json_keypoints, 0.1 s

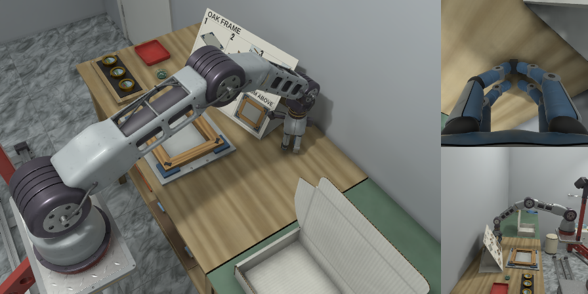R 952 71 839, 0 0 -100, 68 74 0, 7, tips 19 -12 147, 18 11 147, -18 13 147, -18 -14 146. Base. Camera 276 -562 1884, 34 55 -76, 85 -52 1
{"arm": {"points": [952.4, 71.5, 959.1, 943.0, 61.1, 839.1, 961.4, 81.2, 839.0], "thumb": [18.5, -12.3, 146.9], "index": [18.4, 11.0, 146.5], "middle": [-18.4, 12.7, 146.7], "ring": [-18.4, -14.0, 146.4]}, "base": [0.0, 0.0, 0.000]}

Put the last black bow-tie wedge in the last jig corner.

{"arm": {"points": [952.4, 71.5, 959.3, 945.5, 63.8, 839.3, 959.1, 78.5, 839.2], "thumb": [18.5, -9.9, 146.4], "index": [18.4, 9.1, 146.7], "middle": [-18.4, 7.7, 146.7], "ring": [-18.4, -10.0, 146.4]}, "base": [0.0, 0.1, 0.000]}
